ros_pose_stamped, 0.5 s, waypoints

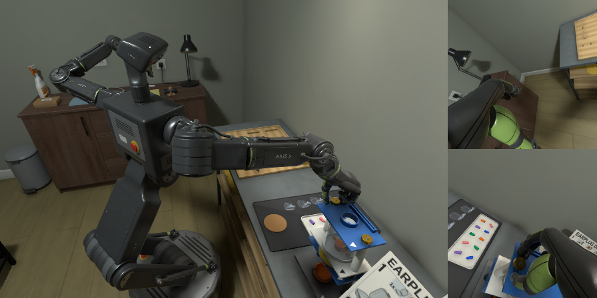R 197 -658 274, 1 4 -100, 73 -68 -1, 33, tips 15 23 124, 24 70 125, 6 71 125, -10 40 66, -21 40 59. L 312 483 385, 0 0 -100, -100 0 0, 96, tips 15 12 123, 21 -106 124, 4 -106 125, -13 -107 122, -28 -104 102. Base. Camera -415 -793 815, 61 57 -55, 67 -74 -3
right_pose: {position: {x: 0.1965, y: -0.6581, z: 0.2743}, orientation: {x: -0.917, y: -0.400, z: -0.013, w: 0.014}}
right_gripper: {position: 0.0326}
right_thumb: {thumb_x: 0.0148, thumb_y: 0.0229, thumb_z: 0.1243}
right_index: {index_x: 0.0236, index_y: 0.0705, index_z: 0.1251}
right_middle: {middle_x: 0.0065, middle_y: 0.0706, middle_z: 0.1251}
right_ring: {ring_x: -0.0096, ring_y: 0.0403, ring_z: 0.0661}
right_little: {little_x: -0.0210, little_y: 0.0396, little_z: 0.0590}
left_pose: {position: {x: 0.3118, y: 0.4828, z: 0.3853}, orientation: {x: 0.707, y: -0.707, z: 0.001, w: 0.000}}
left_gripper: {position: 0.0960}
left_thumb: {thumb_x: 0.0150, thumb_y: 0.0120, thumb_z: 0.1231}
left_index: {index_x: 0.0211, index_y: -0.1057, index_z: 0.1242}
left_middle: {middle_x: 0.0040, middle_y: -0.1062, middle_z: 0.1253}
left_ring: {ring_x: -0.0125, ring_y: -0.1069, ring_z: 0.1215}
left_little: {little_x: -0.0281, little_y: -0.1044, little_z: 0.1022}
base: {forward: 0.0000, left: 0.0000, turn_left: 0.000}

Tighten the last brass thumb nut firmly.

right_pose: {position: {x: 0.1964, y: -0.6596, z: 0.2733}, orientation: {x: -0.659, y: -0.752, z: -0.016, w: 0.009}}
right_gripper: {position: 0.0328}
right_thumb: {thumb_x: 0.0149, thumb_y: 0.0228, thumb_z: 0.1243}
right_middle: {middle_x: 0.0065, middle_y: 0.0705, middle_z: 0.1251}
right_ring: {ring_x: -0.0096, ring_y: 0.0403, ring_z: 0.0657}
right_little: {little_x: -0.0208, little_y: 0.0396, little_z: 0.0590}
left_pose: {position: {x: 0.3115, y: 0.4824, z: 0.3855}, orientation: {x: 0.707, y: -0.707, z: 0.000, w: 0.000}}
